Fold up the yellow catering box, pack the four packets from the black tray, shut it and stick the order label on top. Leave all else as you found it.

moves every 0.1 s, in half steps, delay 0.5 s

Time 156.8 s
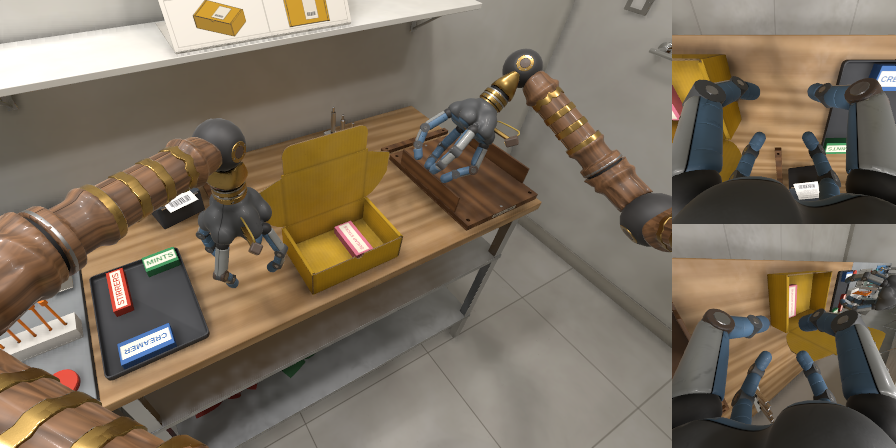C546 R561640443439570464421450536064t500458679i542500679m500542679r458500678e664632393 L452658378500600500476500403096t500558679i558500679m500442679r443500679e422573278

L409504488
L405500495
L407506496
L405508499e504508516
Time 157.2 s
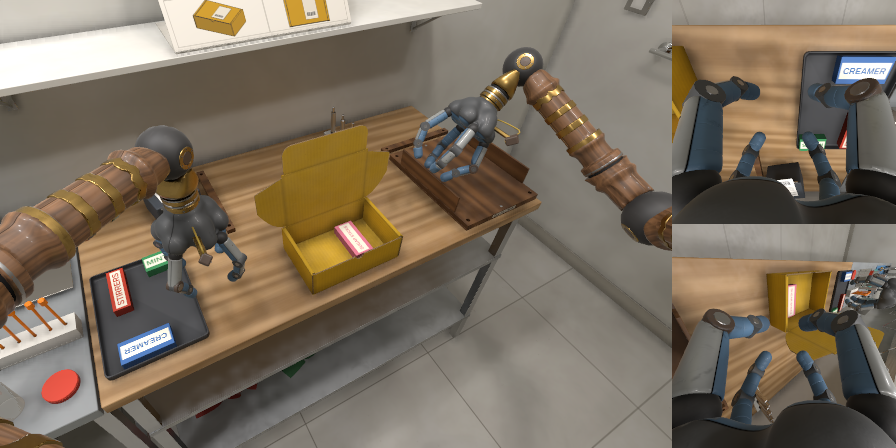C546 R561641443439570464421450536064t500458679i542500679m500542679r458500678e664632392 L431659371501600500476500403096t500558679i558500679m500442679r443500679e419573268

L404508505e507506527
L404508513e510510541
L405510515e514518550
L408508517e518516555
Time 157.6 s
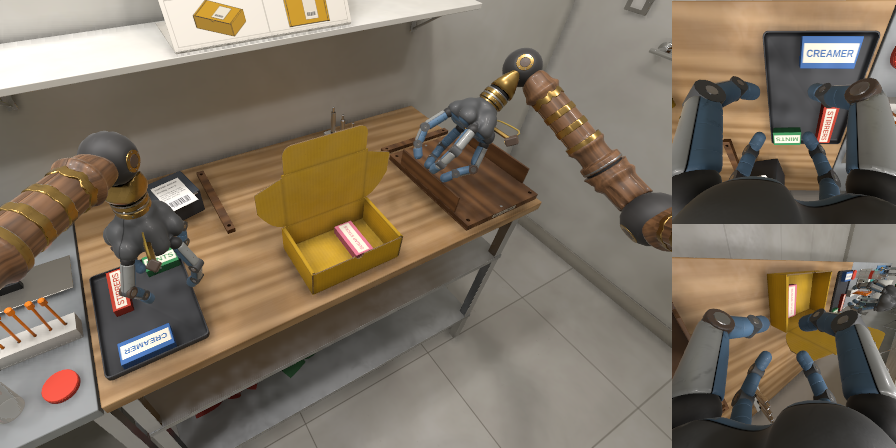C546 R561640443439570464421450536064t500458679i542500679m500542679r458500678e664632393 L413660370501600500476500403096t500558679i558500679m500442679r443500679e418575266

L444504508
L485500502
hold
hold
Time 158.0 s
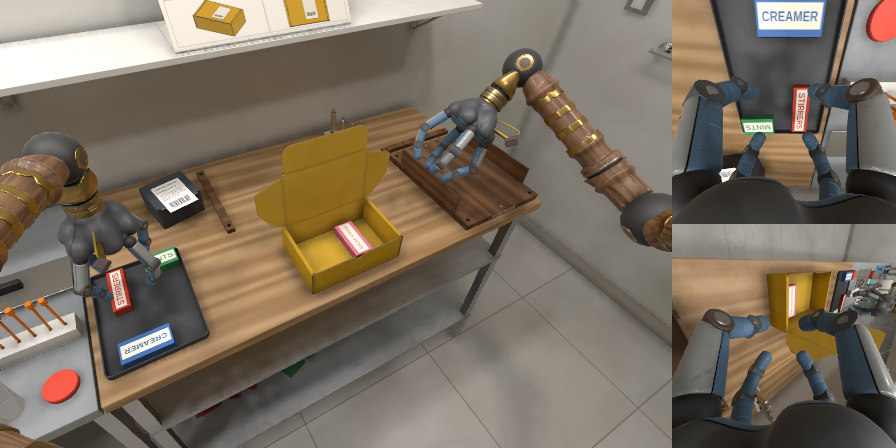C546 R561640443439570464421450536064t500458679i542500679m500542679r458500678e664632393 L391662372502600500476500403096t500558679i558500679m500442679r443500679e420577272

hold
hold
L502500501
hold
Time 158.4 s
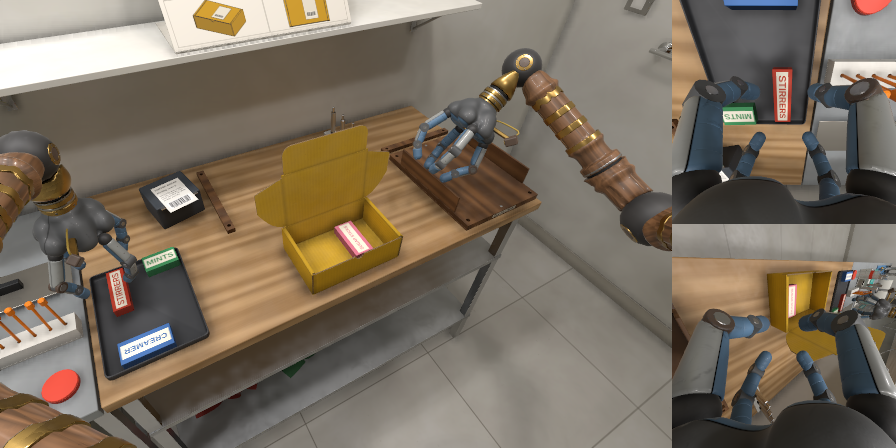C546 R561640443439570464421450536064t500458679i542500679m500542679r458500678e664632392 L384663373501600500476500403096t500558679i558500679m500442679r443500679e421578276

L502498501
hold
hold
hold
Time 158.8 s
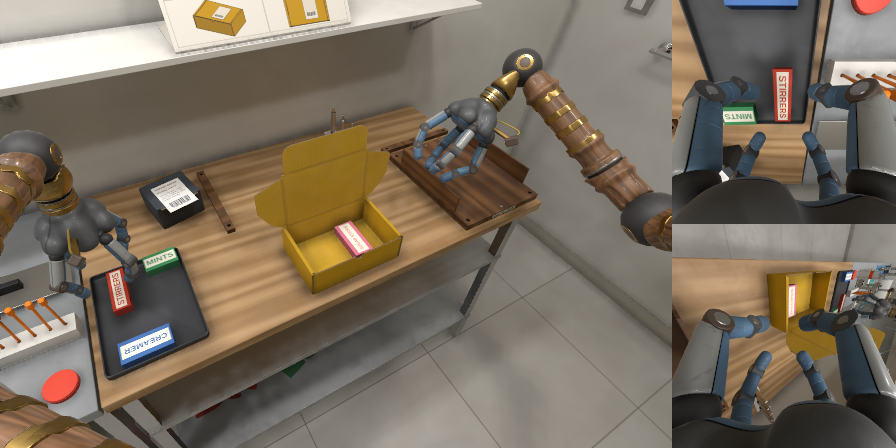C546 R561640443439570464421450536064t500458679i542500679m500542679r458500678e664632392 L384663374500600500476500403096t500558679i558500679m500442679r443500679e421578276

L501508498t500495500i495500500m500505500r506500500
L501520498
L503526499t500495500i495500500m500505500
L503524499t500495500i495500500m500505500r506500500
L503522499t500495500i495500500m500505500r506500500
